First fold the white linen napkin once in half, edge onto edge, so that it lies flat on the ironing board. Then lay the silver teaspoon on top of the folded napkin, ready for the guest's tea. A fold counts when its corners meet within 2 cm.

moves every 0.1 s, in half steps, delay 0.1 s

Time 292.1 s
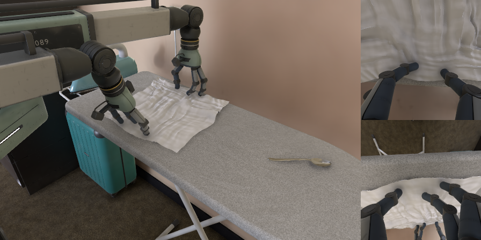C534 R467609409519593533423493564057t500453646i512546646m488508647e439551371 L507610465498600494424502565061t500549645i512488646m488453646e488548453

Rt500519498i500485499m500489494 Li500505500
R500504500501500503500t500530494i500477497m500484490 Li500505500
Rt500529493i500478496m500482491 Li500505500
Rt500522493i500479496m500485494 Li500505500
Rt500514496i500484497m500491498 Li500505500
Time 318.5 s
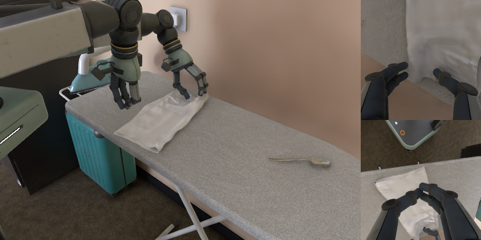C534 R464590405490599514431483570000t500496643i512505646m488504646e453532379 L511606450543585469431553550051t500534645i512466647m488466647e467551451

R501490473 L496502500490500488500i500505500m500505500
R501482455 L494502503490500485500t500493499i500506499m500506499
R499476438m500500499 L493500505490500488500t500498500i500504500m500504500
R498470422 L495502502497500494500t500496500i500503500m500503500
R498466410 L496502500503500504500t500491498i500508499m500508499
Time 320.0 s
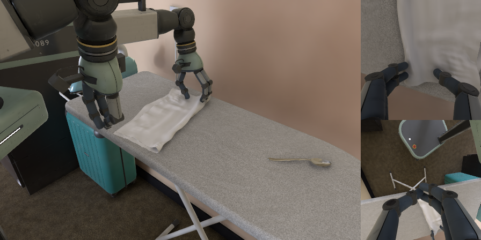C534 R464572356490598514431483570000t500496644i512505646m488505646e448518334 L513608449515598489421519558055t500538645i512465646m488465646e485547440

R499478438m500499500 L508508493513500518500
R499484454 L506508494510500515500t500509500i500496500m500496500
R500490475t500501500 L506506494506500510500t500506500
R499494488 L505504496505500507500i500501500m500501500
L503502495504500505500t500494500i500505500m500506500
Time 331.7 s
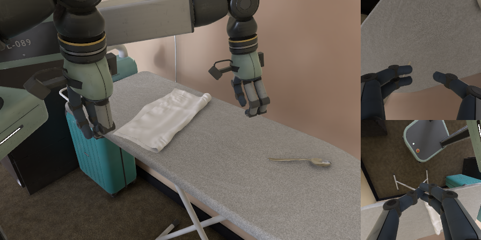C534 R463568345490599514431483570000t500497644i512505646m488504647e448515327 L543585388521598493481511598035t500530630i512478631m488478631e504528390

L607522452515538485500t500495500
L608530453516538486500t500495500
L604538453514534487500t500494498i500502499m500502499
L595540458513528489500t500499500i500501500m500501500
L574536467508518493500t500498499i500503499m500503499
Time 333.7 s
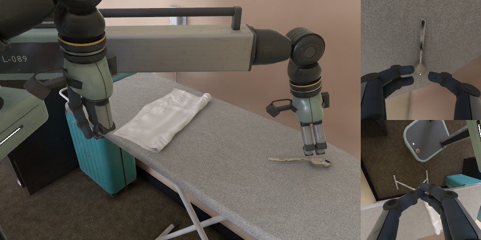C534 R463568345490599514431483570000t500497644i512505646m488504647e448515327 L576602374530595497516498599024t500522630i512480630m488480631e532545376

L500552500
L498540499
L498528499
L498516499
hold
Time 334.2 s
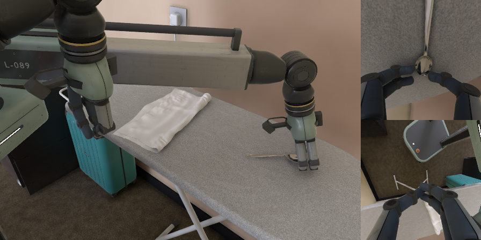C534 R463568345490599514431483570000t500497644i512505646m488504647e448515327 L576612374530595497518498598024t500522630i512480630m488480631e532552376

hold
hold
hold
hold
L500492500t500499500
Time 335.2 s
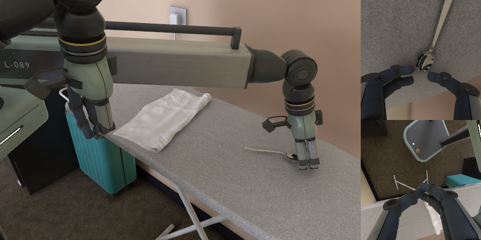C534 R463568345490599514431483570000t500497644i512505646m488504647e448515327 L576610374530595497518498598023t500521630i512480630m488480631e532550376

L479452514
L471448521
L468452522
L473460517
L483474511
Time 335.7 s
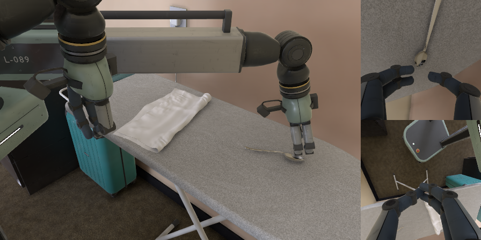C534 R463568345490599514431483570000t500496643i512505646m488504646e448515327 L571601377531595497518498598024t500522630i512480630m488480631e528543379

L493486505502500501500
hold
hold
hold
L490504502502504505500
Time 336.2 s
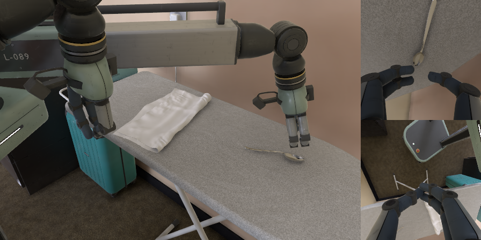C534 R463568345490599514431483570000t500496643i512505646m488504646e448515327 L569598379530595497518497598024t500522630i512480630m488480631e526540379

Rt500501500 L479510505503510511500
L472520510504518518500
L469526511506522523500
L475538509507526526500
L481546506507524526500
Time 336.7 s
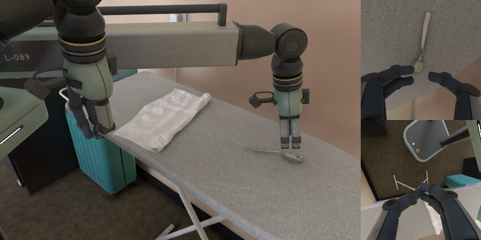C534 R463568345490599514431483570000t500496644i512505646m488504646e448515327 L565601380522598497526497596024t500522630i512480630m488480631e527541381

L487548502505518521500
L494544499
L498536499
L498528499
L500516500
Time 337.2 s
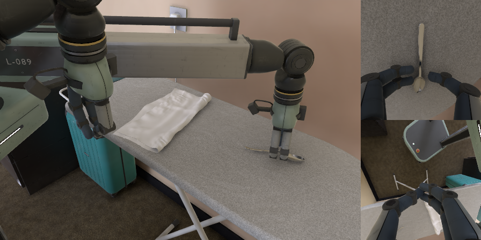C534 R463568345490599514431483570000t500496644i512505646m488504646e448515327 L562611381508600498538498592024t500522630i512480630m488480631e532549381

hold
hold
hold
Lt500495500i500505500m500505500
hold
Lt500495500i500505500m500505500
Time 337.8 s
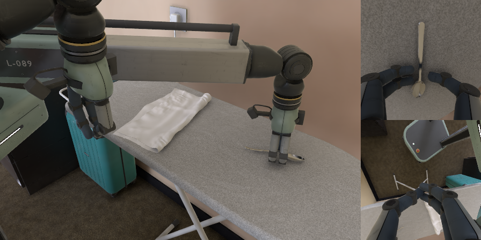C534 R463568345490599514431483570000t500496644i512505646m488504646e448515327 L562613381508600498538498593020t500519630i512482630m488482631e532551381

Lt500497500i500505500m500505500
Lt500497500i500505500m500505500
Lt500497500i500505500m500505500
Lt500496500i500505500m500505500
Lt500496500i500505500m500505500
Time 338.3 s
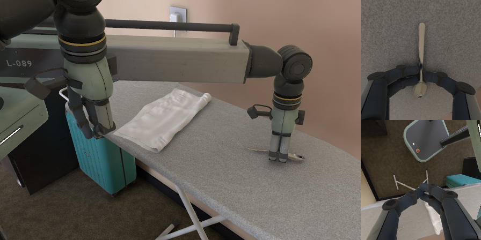C534 R463568345490599514431483570000t500496644i512505646m488504646e448515327 L562613381508600498538498593008t500514630i512489630m488489631e532551381

Lt500496499i500505500m500506499
Lt500500499i500501499m500501499
Lt500498497i500502498m500501498
hold
Lt500496498i500503499m500502499
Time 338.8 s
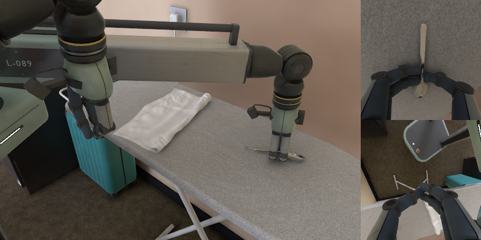C534 R463568345490599514431483570000t500496644i512505646m488504646e448515327 L562613381508600498538498593003t500512629i512492630m488492630e532551381

hold
hold
L498492499
L498486499i500503498
L500478500
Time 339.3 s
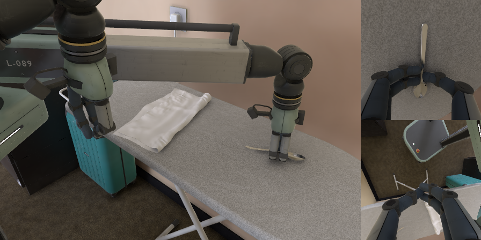C534 R463568345490599514431483570000t500496644i512505646m488504646e448515327 L562613381508600498538498593002t500511629i512492631m488492630e532550381

L501474498
L501470498
L499466497
L498464499
L500464500
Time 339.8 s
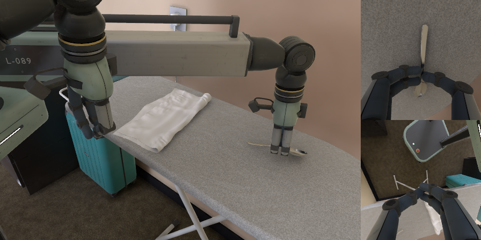C534 R463568345490599514431483570000t500496644i512505646m488504646e448515327 L562607381508600498538498593000t500511629i512493630m488493630e532545381

L500474500
L500486500
hold
hold
L497478501
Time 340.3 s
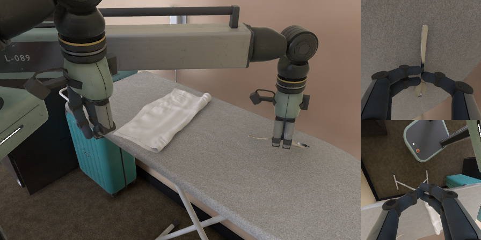C534 R463568345490599514431483570000t500496644i512505646m488504646e448515327 L562603381508600498538498593000t500511629i512493630m488493630e532542381

L491460504500498500500
L470446518500486500500
L449446532499474502500
L428460546499462502500
L420474553499458502500
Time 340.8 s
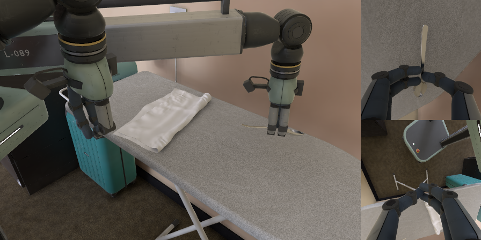C534 R463568345490599514431483570000t500496644i512505646m488504646e448515327 L557595385508600499529499596000t500511629i512493630m488493630e528536383

L416488555501456503500
L419492554501456503500
L423494552501454503500
L426494549499454502500
L427496547499454502500t500498500i500503499m500503499
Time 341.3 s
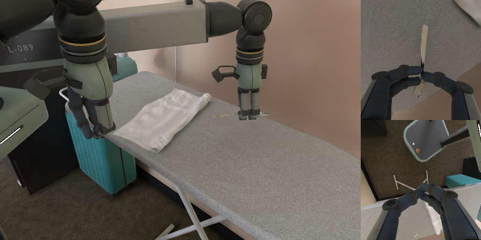C534 R463568345490599514431483570000t500496644i512505646m488504646e448515327 L539592397507600501496499600000t500511629i512493630m488493630e512533391

L427496547500456500500
L427496547502456501500
L428498546502456501500
L430500547502454501500
L428500546502454501500
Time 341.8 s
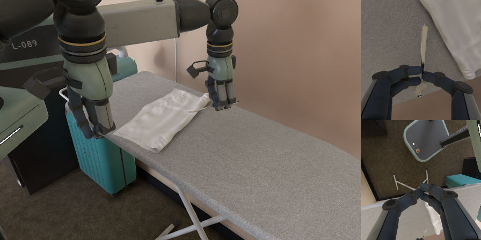C534 R463568345490599514431483570000t500496644i512505646m488504646e448515327 L522592408506600504460499591000t500511630i512494630m488493631e494533400

L426502549502454501500
L425502548500456500500
L423504552500456500500
L420506553500456500500
L416516555503456499500
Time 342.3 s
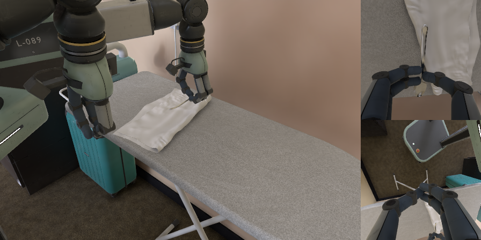C534 R463568345490599514431483570000t500496644i512505646m488504646e448515327 L505593420504600506431499573000t500511630i512494630m488493631e479534408

L417528553503456499500
L431552545503466499500
L451570533502476501500
L472574519
Rt500501500 L487562507
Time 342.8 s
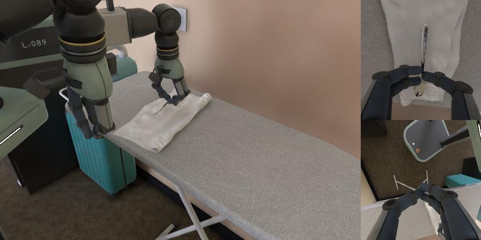C534 R463568345490599514431483570000t500496644i512505646m488504646e448515327 L492603428503600508416498555000t500511630i512494630m488493631e468541413

L497544501500498500500
L499532497
L501518498
hold
Lt500499500i500501500m500501500
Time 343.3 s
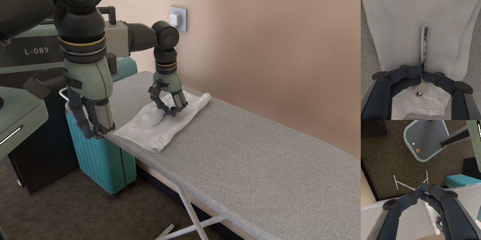C534 R463568345490599514431483570000t500496644i512505646m488504646e448515327 L491612429503600508416498554000t500511630i512494630m488493631e467549413

Lt500501500i500499500m500499500
Lt500504500i500497500m500497500
Lt500506500i500494500m500494500
Lt500512501i500486500m500486500
Lt500508501i500488500m500488500
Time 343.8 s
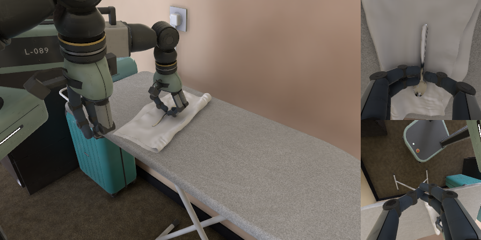C534 R463568345490599514431483570000t500496644i512505646m488504646e448515327 L491612429503600508416498554009t500515630i512489630m488489631e467549413

Lt500505500
hold
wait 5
L500496500
L500492500
L500484500
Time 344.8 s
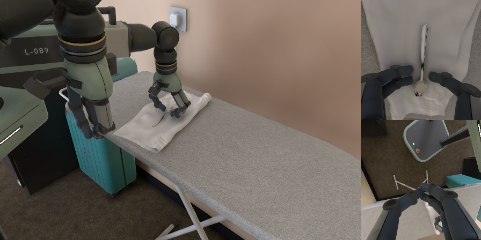C534 R463568345490599514431483570000t500496644i512505646m488504646e448515327 L491612429503600508416498554027t500523630i512479630m488479631e467549413

L499476497
L499464497
L499454497
L501436498
L501420498
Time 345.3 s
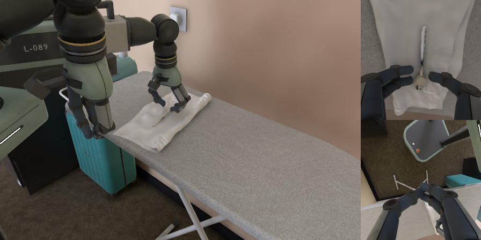C534 R463568345490599514431483570000t500496644i512505646m488504646e448515327 L491605429503600508416498554027t500523630i512479630m488479631e467543413

L500408500
L500406500
L500422500
L501442498
L501466498
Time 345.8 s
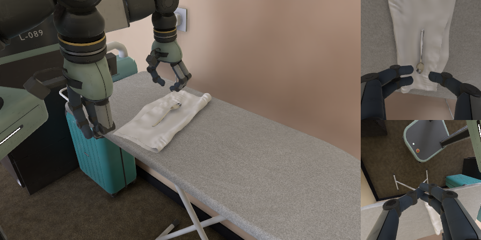C534 R463568345490599514431483570000t500496644i512505646m488504646e448515327 L491588429503600508416499554027t500523630i512479630m488479631e467531413

hold
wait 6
L499500497
hold
hold
L501498498
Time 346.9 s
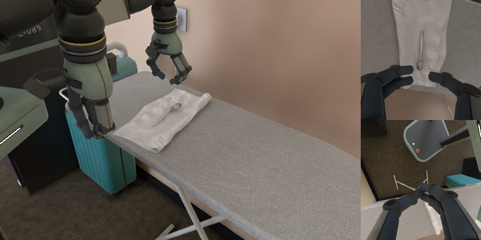C534 R463568345490599514431483570000t500496644i512505646m488504646e448515327 L491584429503600508416498554027t500523630i512479630m488479631e467528413

hold
hold
hold
hold
hold
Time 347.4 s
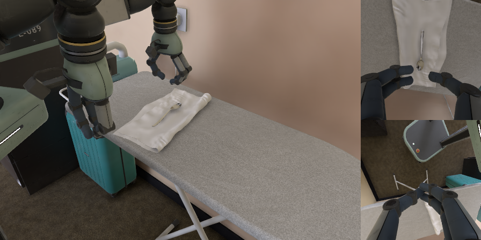C534 R463568345490599514431483570000t500496644i512505646m488504646e448515327 L492584429503600508416498554027t500522630i512479630m488479631e468528413

hold
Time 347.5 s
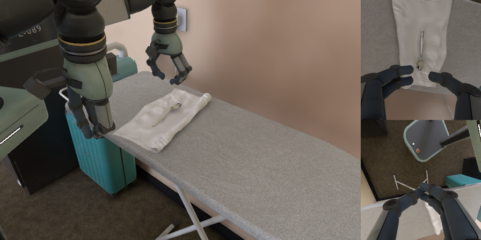C534 R463568345490599514431483570000t500496644i512505646m488504646e448515327 L492584429503600508416498554027t500523630i512479630m488479631e468528413

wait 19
Rt500500499
Rt500500499
Rt500501500
Rt500501500
done
